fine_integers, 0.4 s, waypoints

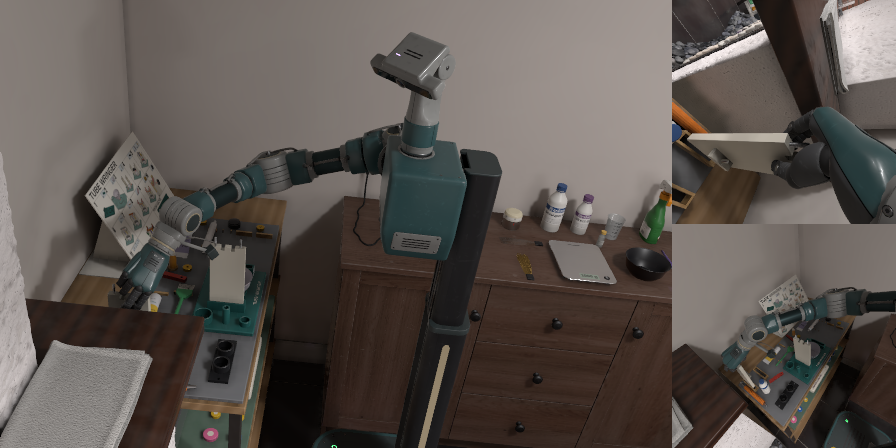R 639 189 229, 52 1 -86, -1 100 1, 9, tips 15 36 124, 23 59 126, 6 59 125, -10 41 57, -22 41 52. Base. Camera 231 1333 1194, -1 -85 -52, -99 -5 10
63910,18870,22876,-48,25972,139,853,1545,3554,12448,2328,5924,12562,575,5890,12527,-971,4146,5703,-2152,4077,5191,0,0,0

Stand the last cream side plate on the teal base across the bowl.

63101,14827,28876,4411,25507,-1389,0,1720,5847,11516,2142,4750,12147,555,4751,12011,-962,4120,5739,-2118,4083,5175,-29,-11,-6
